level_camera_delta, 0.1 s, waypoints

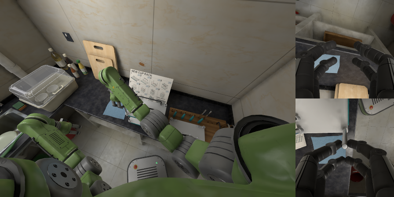R -182 575 363, 1 100 0, -28 0 -96, 7, tips 18 -11 147, 18 12 147, -18 7 144, -18 -6 144. L -486 661 214, 2 97 22, -99 0 10, 32, tips 18 24 147, 18 -24 147, -18 -23 147, -18 24 146. Base. Camera 876, 0 81 58, 100 0 0

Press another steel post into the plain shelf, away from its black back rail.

R500501500500501501493t500502499i500496499m500499499r500501499 L500500500500500500499i500500500m500501499r500499499 B501500500
